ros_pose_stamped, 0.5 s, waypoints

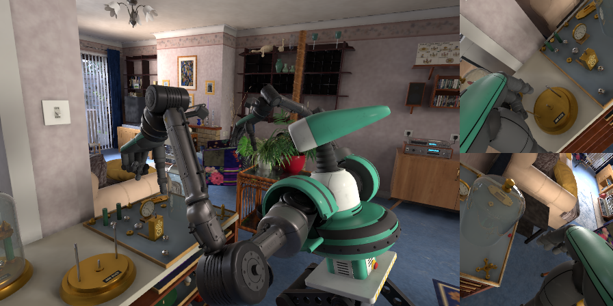R 429 35 1141, 0 0 -100, 100 0 0, 96, tips 15 -12 123, 21 106 124, 4 106 125, -13 107 122, -28 104 102. L 325 500 1126, 0 0 -100, -100 0 0, 72, tips 15 12 123, 15 -105 124, 6 -44 79, -10 -40 71, -21 -38 66. Base. Camera -195 789 1332, 66 -72 -22, -73 -68 4
right_pose: {position: {x: 0.4293, y: 0.0352, z: 1.1412}, orientation: {x: -0.707, y: -0.707, z: 0.000, w: 0.000}}
right_gripper: {position: 0.0960}
right_thumb: {thumb_x: 0.0149, thumb_y: -0.0120, thumb_z: 0.1231}
right_index: {index_x: 0.0211, index_y: 0.1056, index_z: 0.1242}
right_middle: {middle_x: 0.0039, middle_y: 0.1063, middle_z: 0.1253}
right_ring: {ring_x: -0.0126, ring_y: 0.1067, ring_z: 0.1216}
right_little: {little_x: -0.0282, little_y: 0.1043, little_z: 0.1022}
left_pose: {position: {x: 0.3246, y: 0.5000, z: 1.1256}, orientation: {x: 0.707, y: -0.707, z: 0.000, w: 0.000}}
left_gripper: {position: 0.0717}
left_thumb: {thumb_x: 0.0152, thumb_y: 0.0122, thumb_z: 0.1230}
left_index: {index_x: 0.0154, index_y: -0.1051, index_z: 0.1239}
left_middle: {middle_x: 0.0060, middle_y: -0.0439, middle_z: 0.0786}
left_ring: {ring_x: -0.0098, ring_y: -0.0397, ring_z: 0.0710}
left_little: {little_x: -0.0213, little_y: -0.0377, little_z: 0.0657}
base: {forward: 0.0000, left: 0.0000, turn_left: 0.000}

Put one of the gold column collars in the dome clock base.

right_pose: {position: {x: 0.4296, y: 0.0354, z: 1.1408}, orientation: {x: -0.707, y: -0.707, z: 0.000, w: 0.001}}
left_pose: {position: {x: 0.3249, y: 0.5002, z: 1.1252}, orientation: {x: 0.707, y: -0.707, z: 0.000, w: 0.000}}
left_thumb: {thumb_x: 0.0150, thumb_y: 0.0120, thumb_z: 0.1231}
left_index: {index_x: 0.0156, index_y: -0.1057, index_z: 0.1242}
left_middle: {middle_x: 0.0059, middle_y: -0.0433, middle_z: 0.0752}
left_ring: {ring_x: -0.0097, ring_y: -0.0406, ring_z: 0.0664}
left_little: {little_x: -0.0213, little_y: -0.0397, little_z: 0.0608}
base: {forward: 0.0046, left: 0.0078, turn_left: -0.057}
